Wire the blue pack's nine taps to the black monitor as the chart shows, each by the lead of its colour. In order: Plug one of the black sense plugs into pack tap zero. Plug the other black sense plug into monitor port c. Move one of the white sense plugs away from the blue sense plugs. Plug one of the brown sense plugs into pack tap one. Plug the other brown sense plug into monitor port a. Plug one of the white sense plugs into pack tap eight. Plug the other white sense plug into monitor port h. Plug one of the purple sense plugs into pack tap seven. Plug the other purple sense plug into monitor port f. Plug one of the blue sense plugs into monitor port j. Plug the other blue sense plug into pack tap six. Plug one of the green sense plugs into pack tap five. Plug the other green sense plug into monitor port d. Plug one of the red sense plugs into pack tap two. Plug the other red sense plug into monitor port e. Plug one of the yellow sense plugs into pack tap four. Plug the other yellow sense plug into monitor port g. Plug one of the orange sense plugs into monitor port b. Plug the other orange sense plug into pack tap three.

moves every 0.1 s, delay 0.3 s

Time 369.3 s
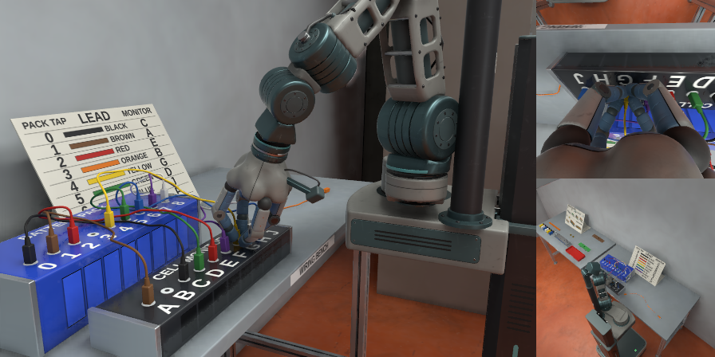C513 R488572447471592525407480469004t500495656i511500657m500518655r484500655e553463453

hold
R500502499499500497500
R501504500498499494500
R502506500497499491500
R502507500497499489500
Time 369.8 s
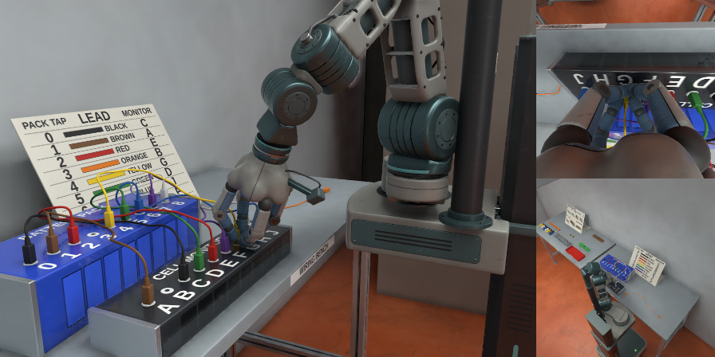C513 R488572447471592525407480469004t500495656i511500657m500518655r484500655e553463453

R503507500498499491500
R502507500499499494500
hold
R503508500500500497500
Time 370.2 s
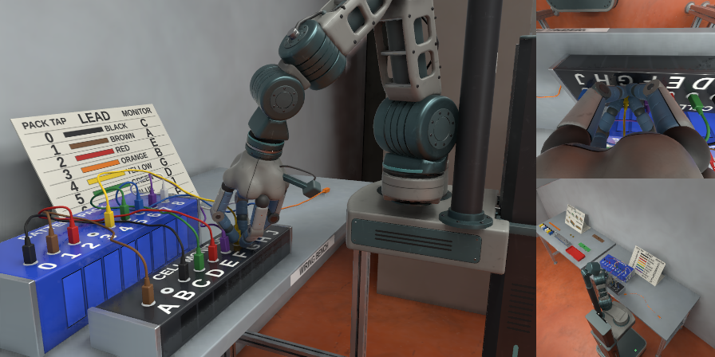C513 R488572447480596522406487469004t500495656i511500657m500518655r484500655e550463454

hold
hold
hold
hold
